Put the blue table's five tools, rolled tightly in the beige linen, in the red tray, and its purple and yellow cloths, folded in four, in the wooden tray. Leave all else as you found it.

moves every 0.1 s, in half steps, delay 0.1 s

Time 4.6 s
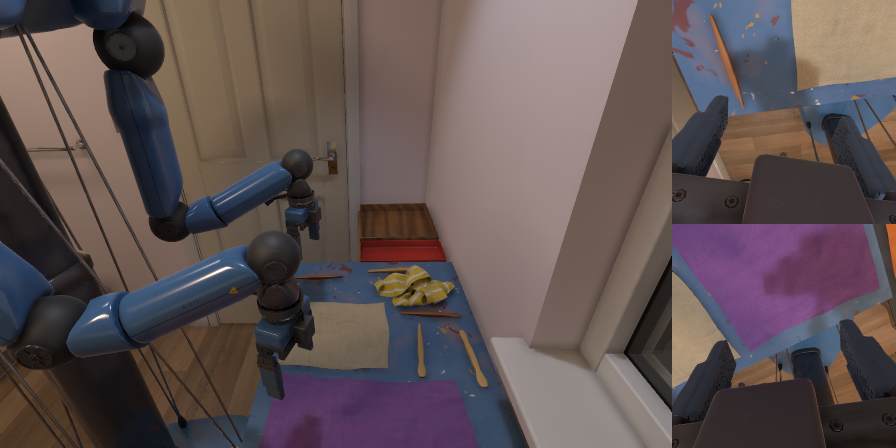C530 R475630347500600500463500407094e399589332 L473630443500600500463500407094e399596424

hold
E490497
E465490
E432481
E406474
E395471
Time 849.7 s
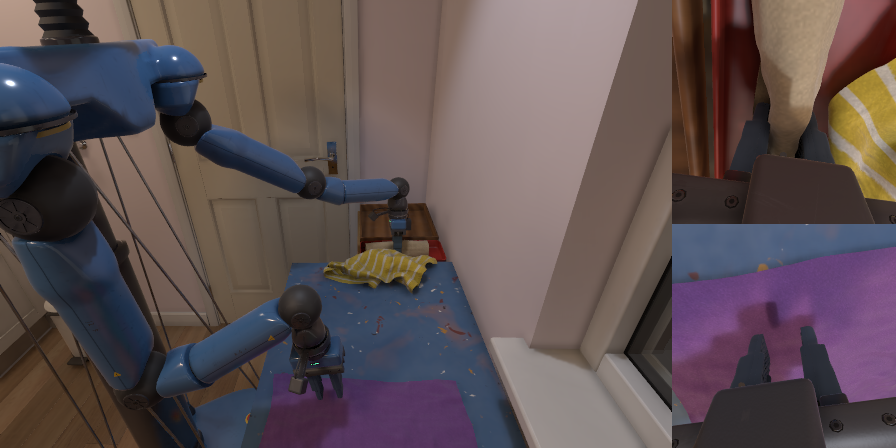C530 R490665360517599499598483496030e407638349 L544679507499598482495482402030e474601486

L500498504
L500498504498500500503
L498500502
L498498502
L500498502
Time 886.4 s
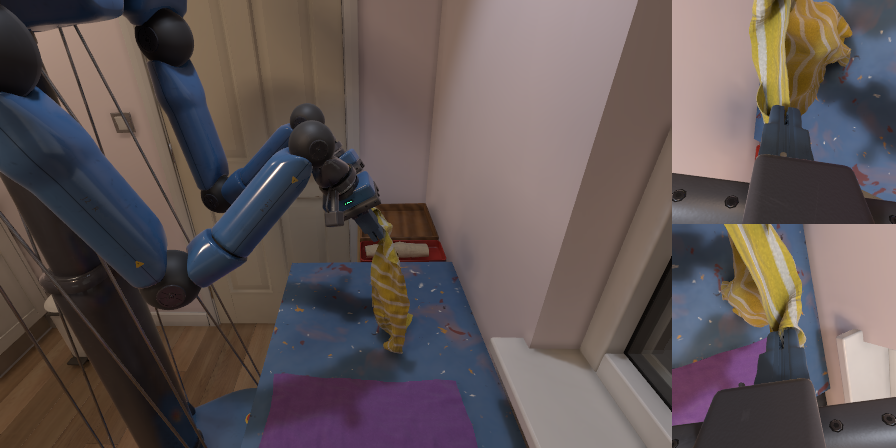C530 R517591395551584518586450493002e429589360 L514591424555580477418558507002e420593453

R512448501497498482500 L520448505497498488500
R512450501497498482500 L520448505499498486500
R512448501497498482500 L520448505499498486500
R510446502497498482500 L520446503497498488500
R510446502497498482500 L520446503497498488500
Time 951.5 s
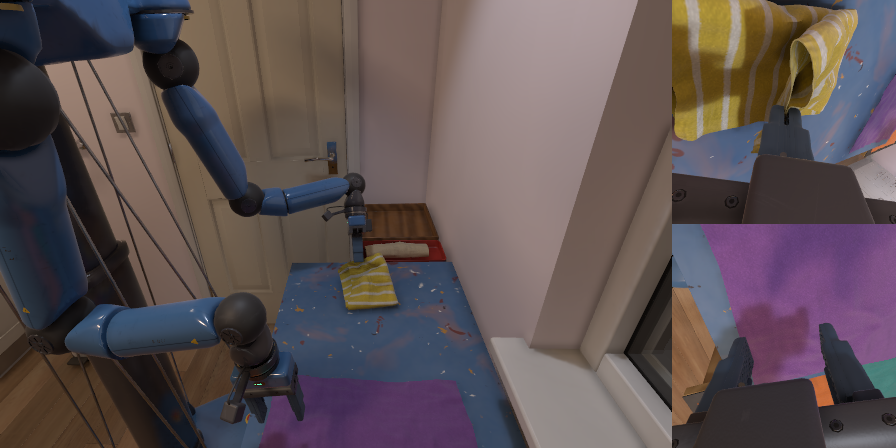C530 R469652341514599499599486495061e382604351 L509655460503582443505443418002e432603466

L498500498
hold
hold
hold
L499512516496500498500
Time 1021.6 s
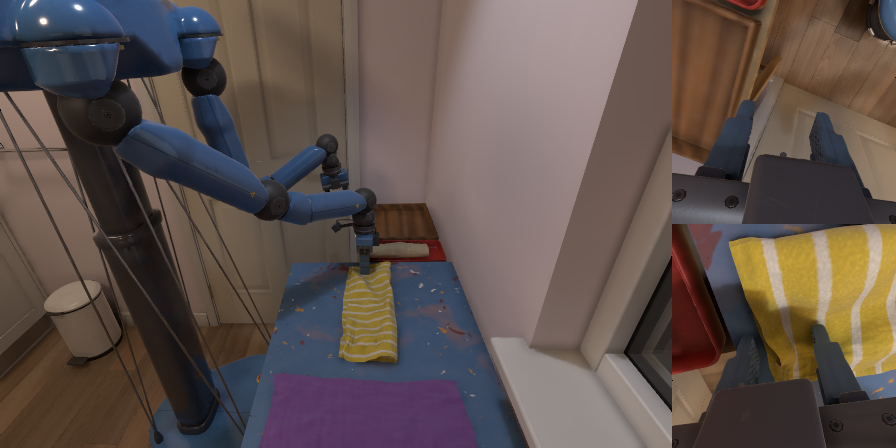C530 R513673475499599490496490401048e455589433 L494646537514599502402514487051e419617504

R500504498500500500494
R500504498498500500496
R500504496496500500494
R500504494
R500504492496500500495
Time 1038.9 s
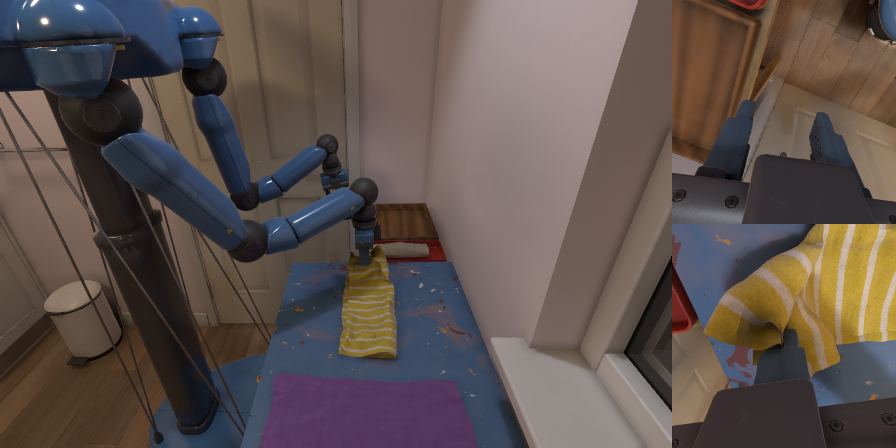C530 R512653456500600506496506400003e444605414 L495646537514599502402514487051e419617504

R495464470512502499500
R494460464516502499500
R494464460516502499500
R494474458514502499500
R496484458514502499500
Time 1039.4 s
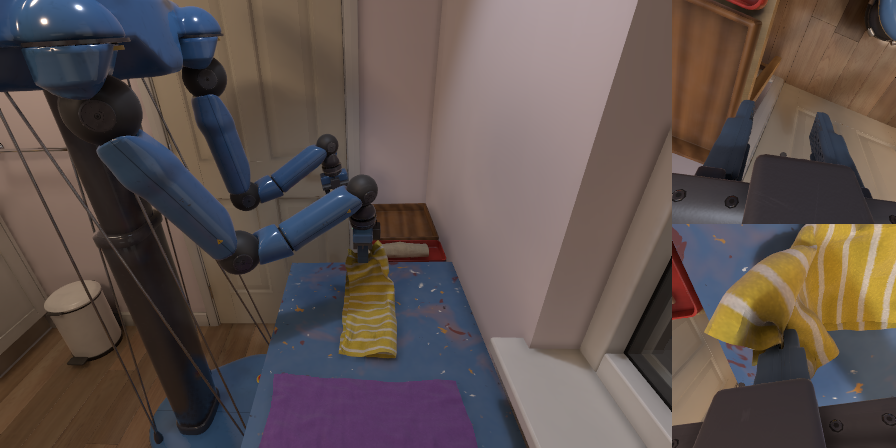C530 R511645447501598519494519402003e440609406 L494646537514599502402514487051e419617504

R496492456516502499500
R496496452518502499500
R494500448518502499500
R494500446516502499500
R494500446516504499500
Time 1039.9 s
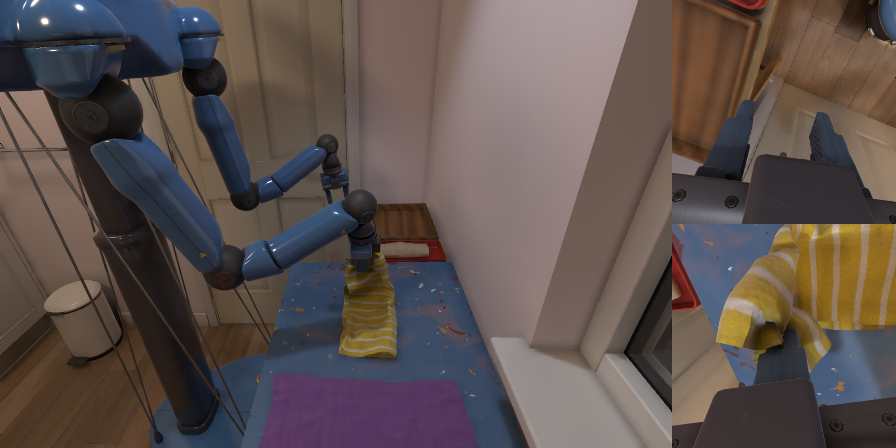C530 R510643433503594535492535407003e434613397 L494646537514599502402514487051e419617504

R494500448518504499500
R494506452516502497500
R494514454514502497500
R494524454512502499500
R496532456512502499500
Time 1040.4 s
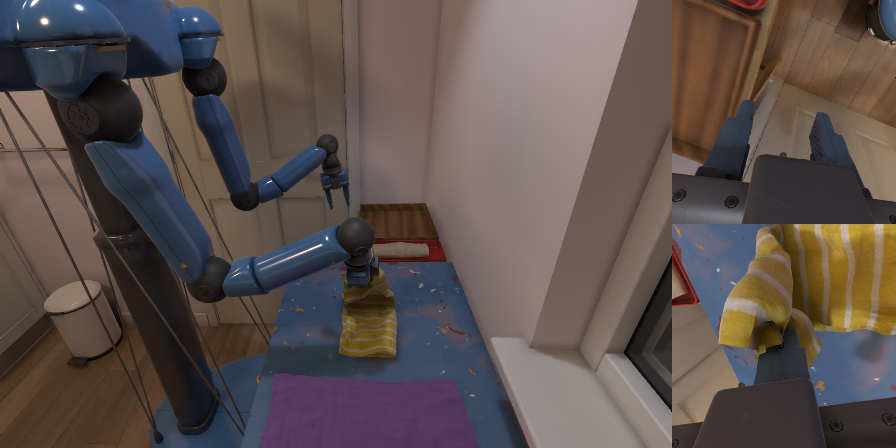C530 R508647419505587548491549413003e427615391 L494646537514599502402514487051e419617504

R496536460514502497500
R494536462514502497500
R494536464510502500500
R496536466508502500500
R497536468508502500500
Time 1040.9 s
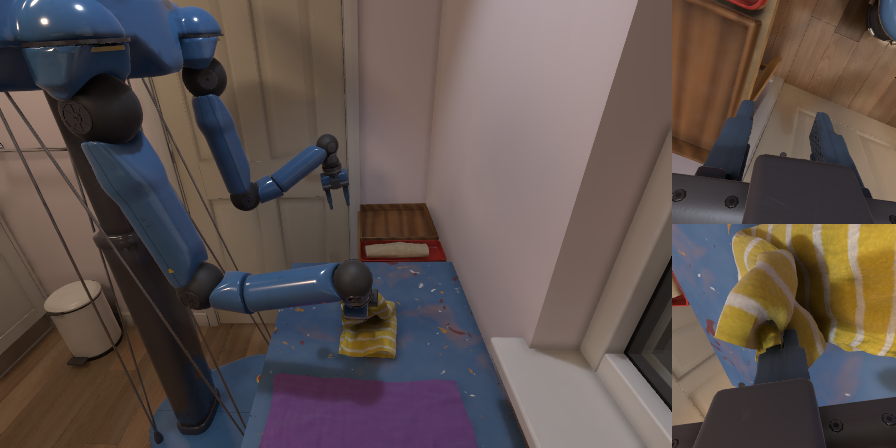C530 R507657409507581558490559420003e424616387 L494646537514599502402514487051e419617504

R497536472508502498500
R497522484
hold
hold
hold
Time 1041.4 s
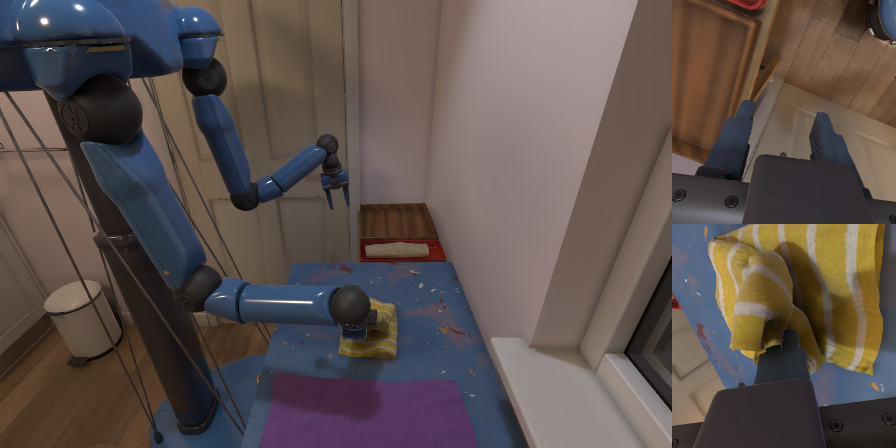C530 R506662405508579561490561422003e423616386 L494646537514599502402514487051e419617504

R500500500
hold
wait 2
R497510488502500500500
R497520478
R497522478502502500500
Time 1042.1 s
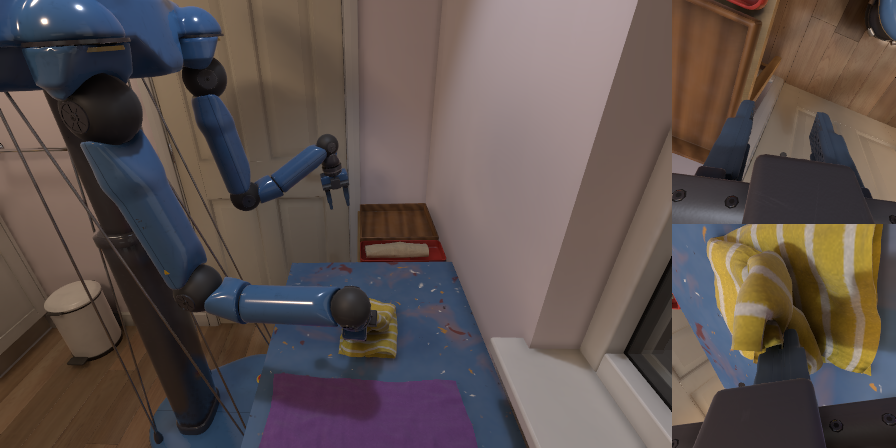C530 R506664403508578562490562422003e424616386 L494646537514599502402514487051e419617504

R497520480502502500500
R497518484
R499516488
R500514490
R498510492500500500510
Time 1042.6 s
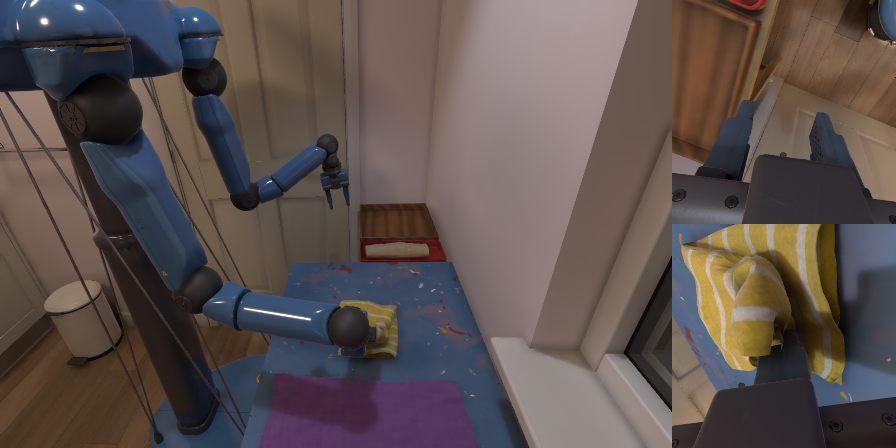C530 R505669399509578562489563423003e424615385 L494646537514599502402514487051e419617504

R500504496500500500505
R500500498500500500508
R500498500
R500496500500500500514
hold
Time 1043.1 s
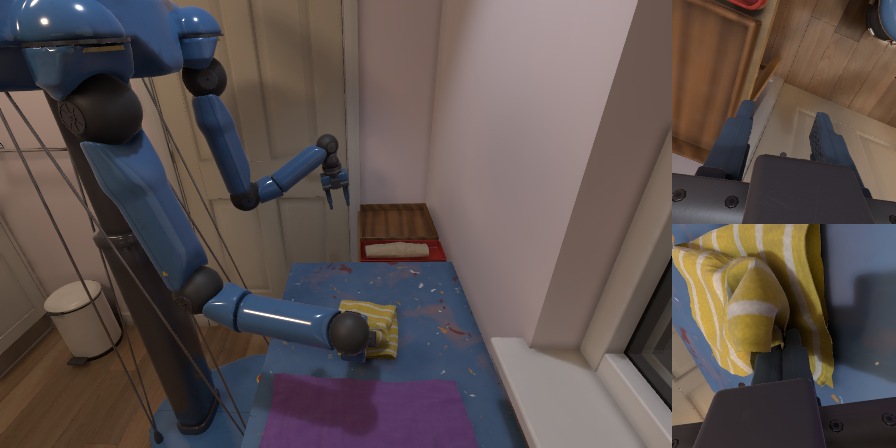C530 R505669398509578562489563423017e424615384 L494646537514599502402514487051e419617504

R500496498
R500498492
R497498484498502500504
R497498476
R497498472
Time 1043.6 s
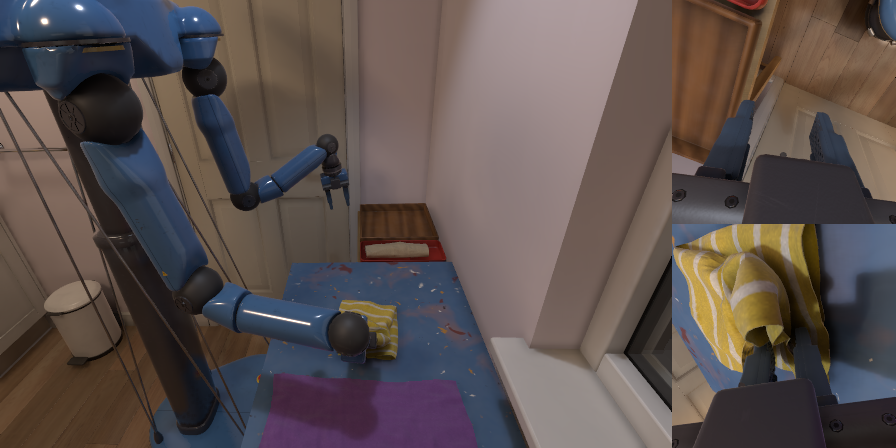C530 R505669395509578562488562423021e424615384 L495646537514599502402514487051e419617504

R497498474
R497498480496502500511
R497496488486502503500
R500494494478500505510
R500490498476500503500
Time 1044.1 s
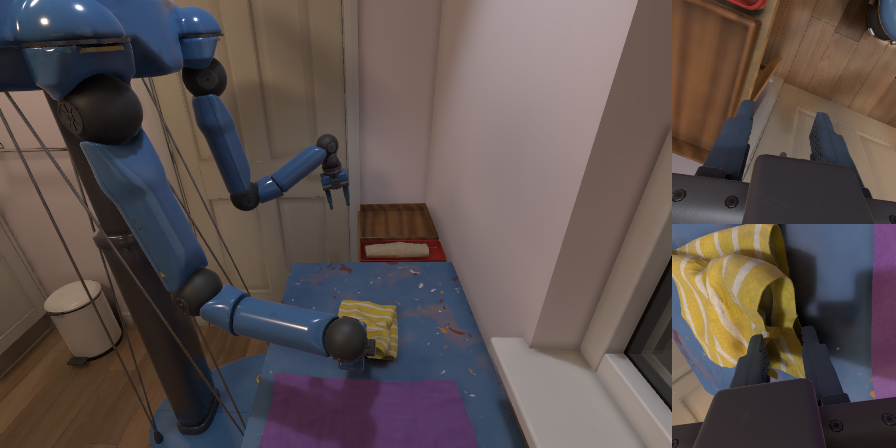C530 R504668390509582556487557419038e424615384 L495646537514599502402514487051e419617504

R500486498474500503509
R498482498474500505500
R498478500474500505509
R500476504474500503500
R502476506478500503500
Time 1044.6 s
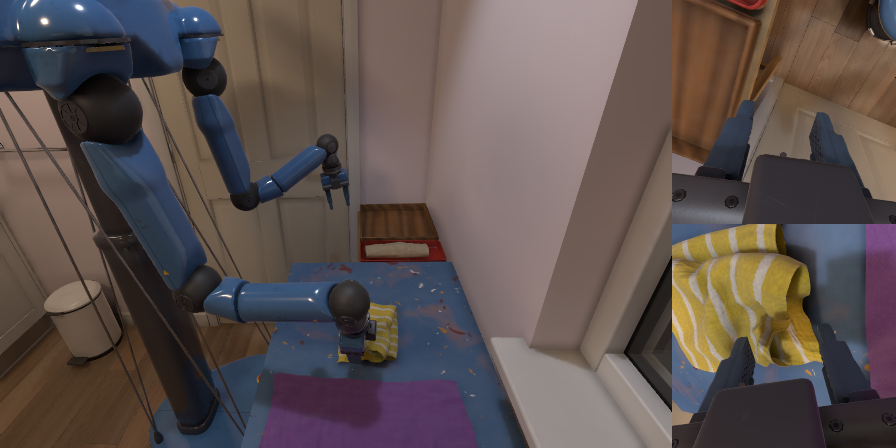C530 R504663390505594534485534407060e423616387 L494646537514599502402514487051e419617504

R500484506486500503500
R500494502
hold
hold
hold
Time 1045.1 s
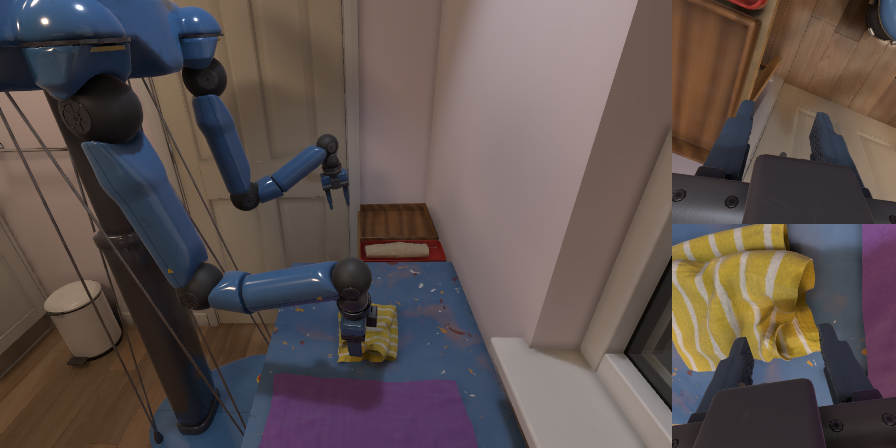C530 R505661390504597525485526405060e424616387 L494646537514599502402514487051e419617504

hold
R497488484496496500497 L506500460498488500500
R497474468492494500494 L510500419496476500504
R496472460490496502500 L512500405494472498500
R496474458490496502500 L514498407494472498506
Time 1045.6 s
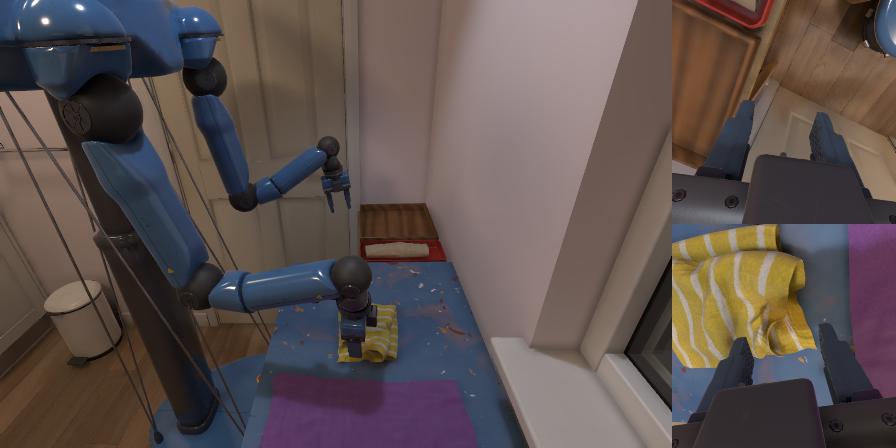C530 R504657386503598522487522403060e426615387 L496646526514599502404514475051e417617501

R494476458490494500500 L514498409494472500500
R494480456488494501497 L514500411494472500508
R494484454490496498500 L514500413494472498500
R492486452492498496500 L514500413492472498500
R490488450492498494500 L514500413492472502500
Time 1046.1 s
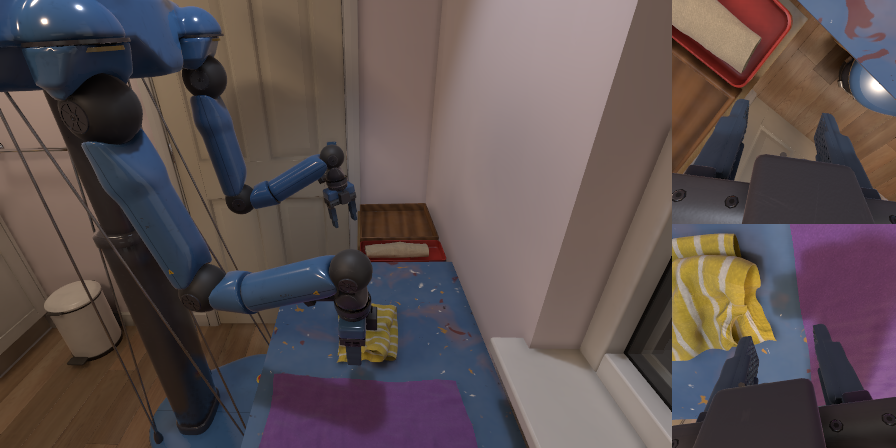C530 R503651373503599512491513401051e426615385 L500646501514599501415512450060e418617498

R488488447492498492500 L514502413494470504500
R485490445492498492500 L516504413496468506500
R483490445492498494500 L518506415494468506500
R483490443492498494500 L518510417494470506500
R481494439492498494500 L516512417494470506500
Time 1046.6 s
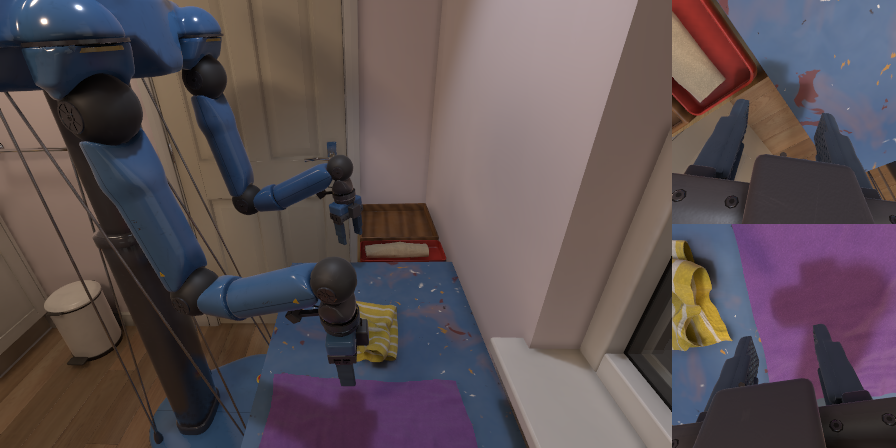C530 R498648356509599504494505400051e423616383 L505648474508600500435505424060e427616494

R479496435492498492500 L514512419494468504500
R477496439494498494500 L514514421494468504497
R486498465496498496500 L513514423494470506500
R497498488 L511514427494470506500
L509518434496476504500
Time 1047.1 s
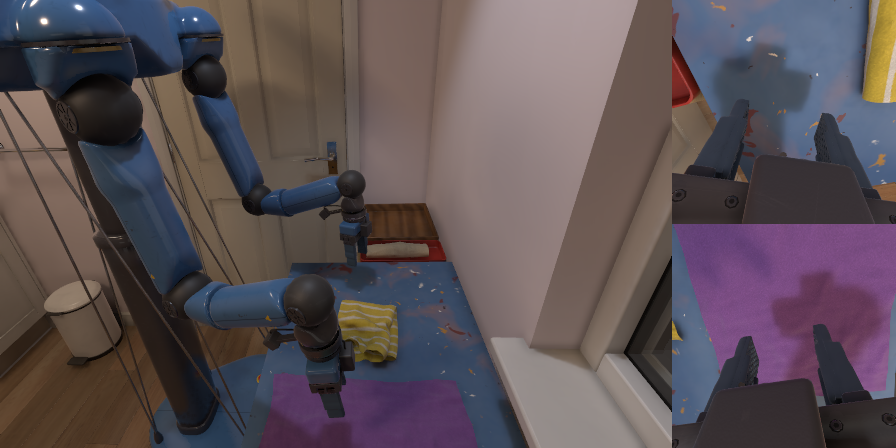C530 R494648344514599500496501400051e420616381 L508652454504600497458499409060e436613486

L507520438498482504500
L505522440500484504500
L505526442500484502500
R498500500 L504530446498484502500
L502528452498484504500
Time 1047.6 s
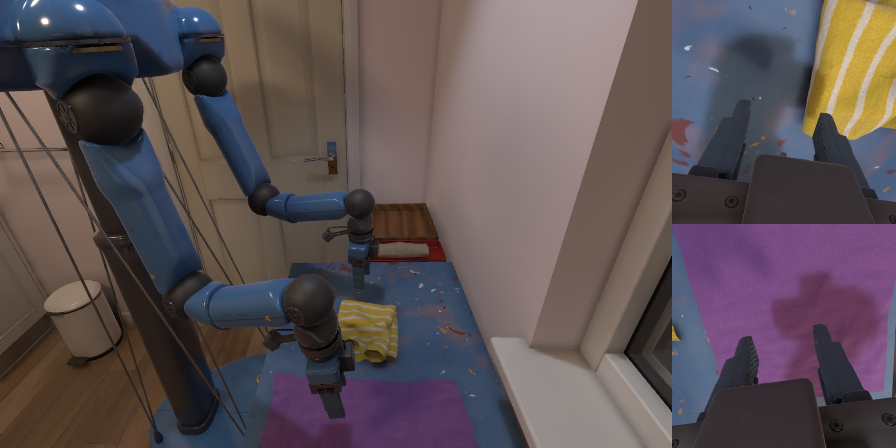C530 R494647344514599500496500400051e420616381 L510658437501600497475498403057e442609479

L501516470
hold
hold
hold
hold
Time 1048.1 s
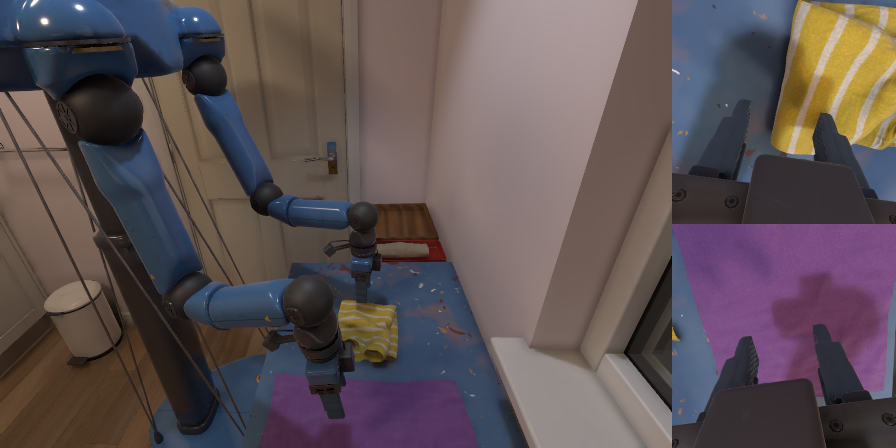C530 R494648344514599500496500400051e420616381 L510662432499600497480497402057e443608477

hold
L498512498
L498524498
L498524498
L498522498
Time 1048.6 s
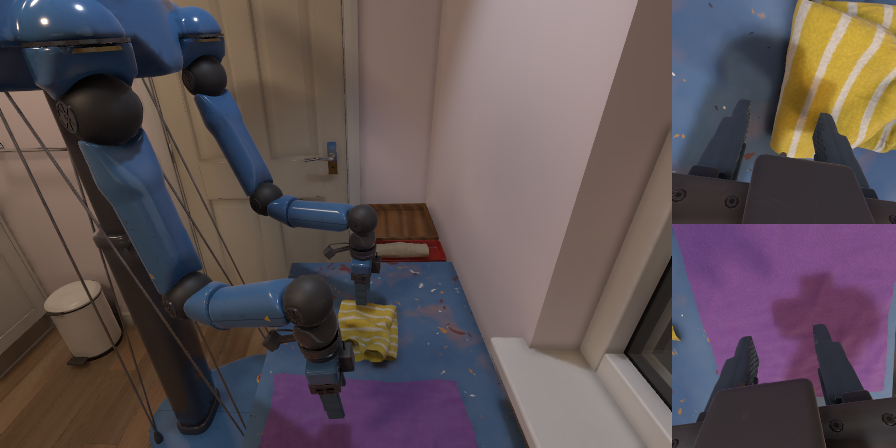C530 R494648344514599500496500400051e420616381 L510665432499600497480497402057e443608477

L498520498
L498518498
L500514500
L500514500
L500512500
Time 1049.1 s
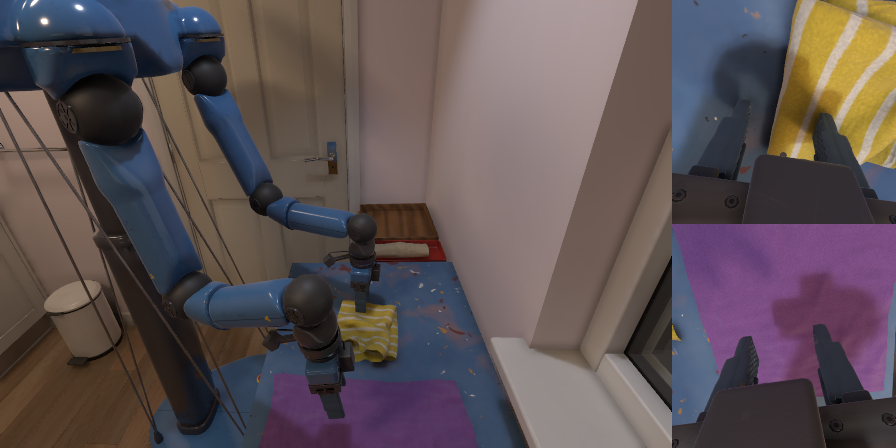C530 R494648344514599500496500400051e420616381 L510670431499600497480497402057e443608476

L500512500
L500510500
L500508500
L500506500502500500500
L500504500
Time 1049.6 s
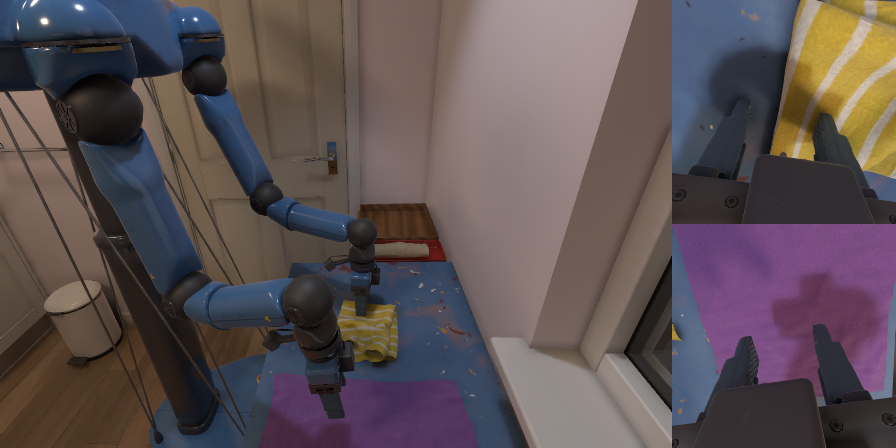C530 R494648344514599500496500400051e420616381 L510673431499600497480497402057e443608476

hold
hold
L500504500500500500497
hold
L498504500502498500494
L498504498
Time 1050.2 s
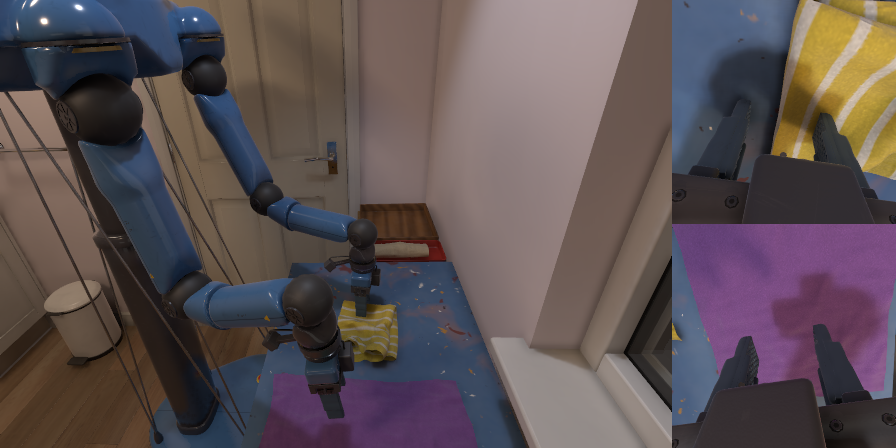C530 R494647344514599500496500400051e420616381 L510673431499600497481497402051e443608476

L498504498500500500494
L498504496
L498504496500500500494
L498504494
L498504496502500500494
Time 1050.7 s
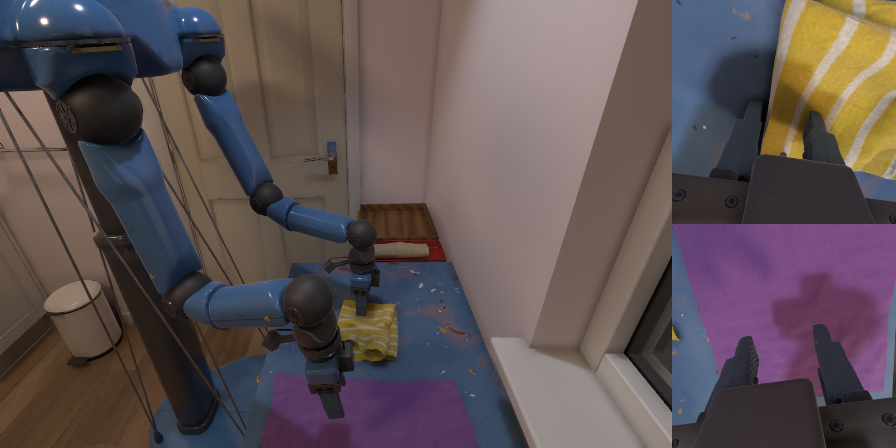C530 R494647344514599500496500400051e420616381 L509673429499600496481496402033e443608476

L498504494
L498504494500500500494
L498504494
L496504496500500500494
L496504496
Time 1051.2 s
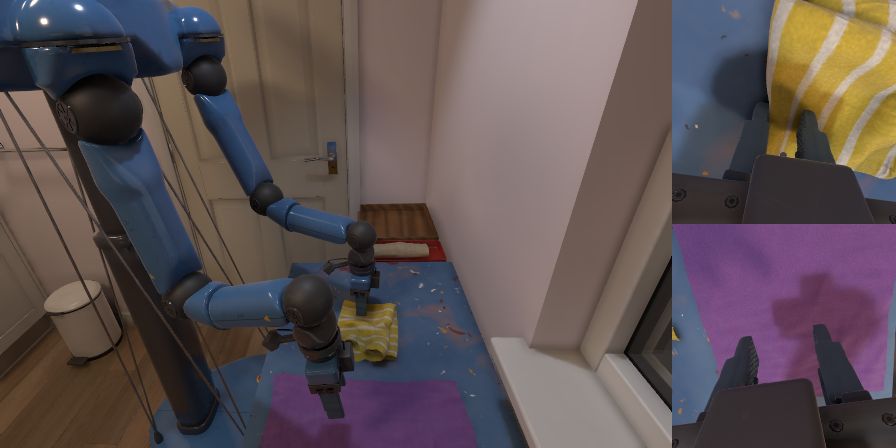C530 R494647344514599500496500400051e420616381 L509673428500600496481496402022e443608475

L498504494500500500494
L498504494
L496504494500500502494
L496504494
L498504494498500500496
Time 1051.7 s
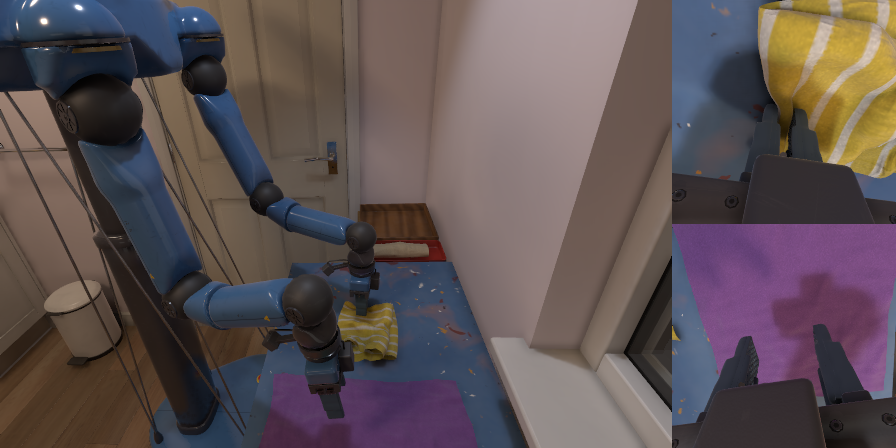C530 R494647344514599500496500400051e420616381 L509673426499600496481496402011e444607474

L498504494
L496504496
L498504496
L498504498500500500497
L498502498500500500504
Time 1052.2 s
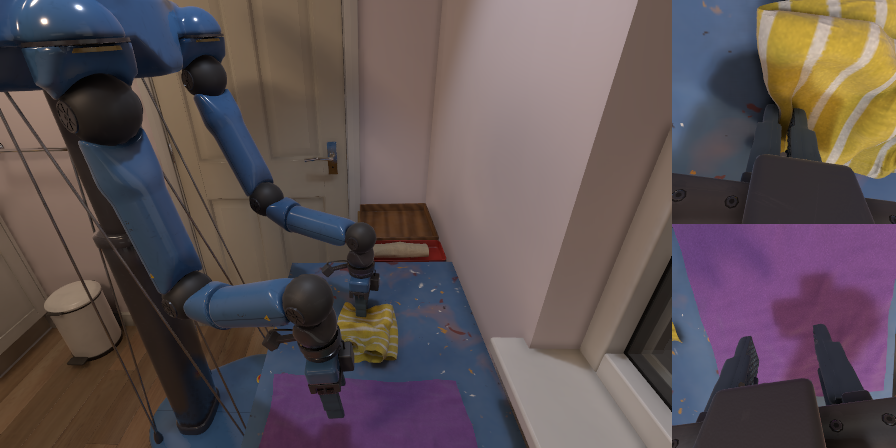C530 R494647344514599500496500400051e420616381 L509673425500600495481495402011e444607474

hold
hold
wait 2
L498494498
L500488496498500502500
L502484492498500502504
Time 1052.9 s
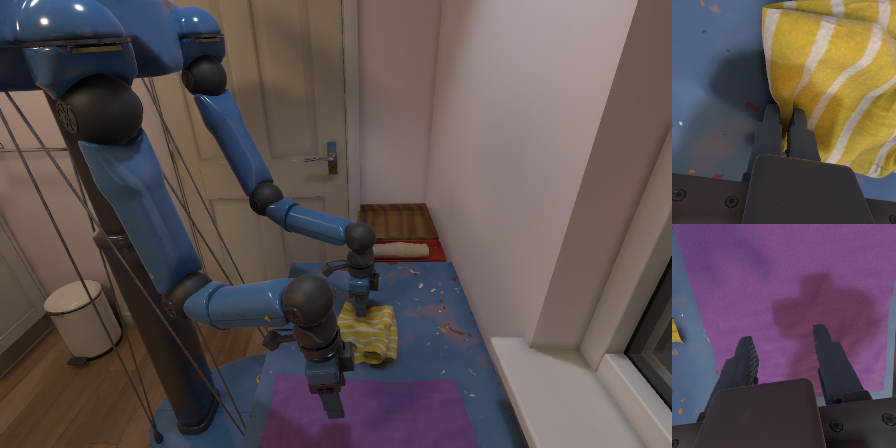C530 R494648344514599500496500400051e420616381 L508672425499600495481495402010e444607474

L502478490
L501476488498500500500
L503474486
L503472482498500500500
L503470476496500500500
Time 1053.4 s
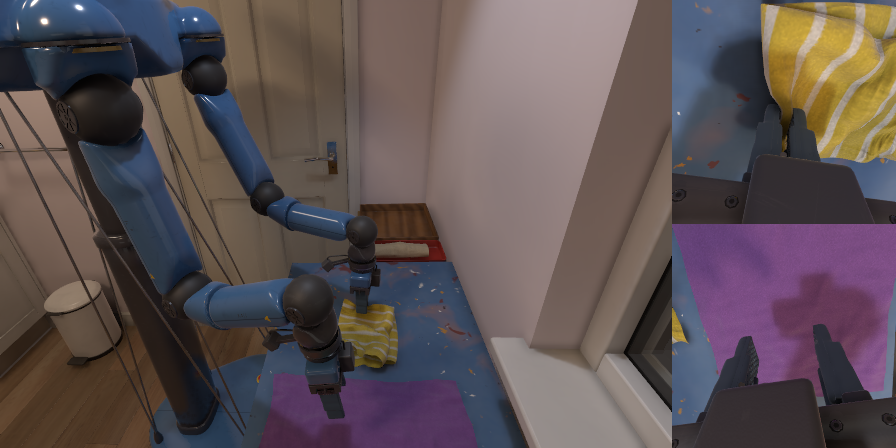C530 R494647344514599500496500400051e420616381 L509666421499600493481493402010e445606472

L505468472
L507464468496502500500
L506462464
L506460464496500502500
L507460468
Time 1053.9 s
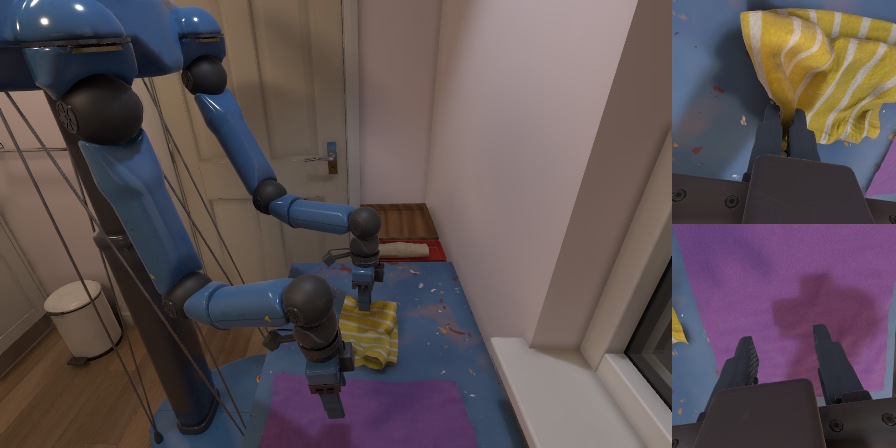C530 R494648344514599500496500400051e420616381 L511656412498599490480490403010e449602467

L509462470496500500500
L509462474498498500500
L509460478500496500500
L511462477
L511462477502496500500
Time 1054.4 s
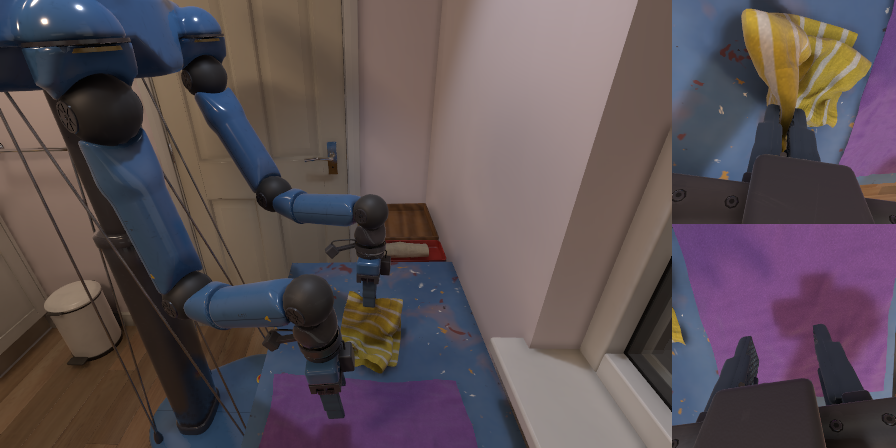C530 R494648344514599500496500400051e420616381 L513645405498599488482488402010e454597461

L513460481
L513460483500498500500
L515460487500496500500
L516460493502494498500
L520460501506484494500
